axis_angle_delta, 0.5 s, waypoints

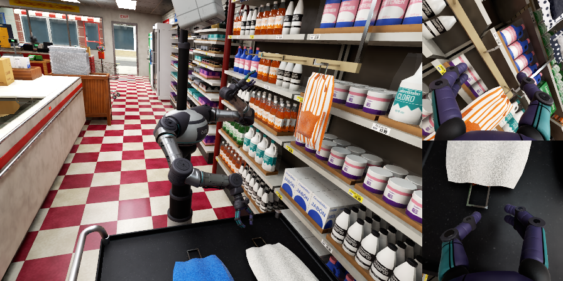R 472 -250 923, 59 -37 -72, -54 -84 0, 28, tips 0 -20 96, 8 19 96, -8 19 97. L 265 222 1425, 50 71 50, 16 -64 75, 60, tips 0 36 96, 8 -35 97, -8 -35 97. Camera 648 -1001 1560, -40 84 -37, 88 46 8

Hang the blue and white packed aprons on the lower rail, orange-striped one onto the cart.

right position: 1.1 0.3 -1.1; rotation: 0.06 -0.84 0.54 0.2; gripper: 2.8; thumb: 0.0 0.0 0.0; index: 0.0 0.0 0.0; middle: 0.0 0.0 0.0
left position: 0.0 0.0 0.0; rotation: 0.51 -0.48 -0.71 0.1; gripper: 6.0; thumb: 0.0 0.1 0.1; index: 0.0 0.1 0.0; middle: 0.0 0.1 0.0
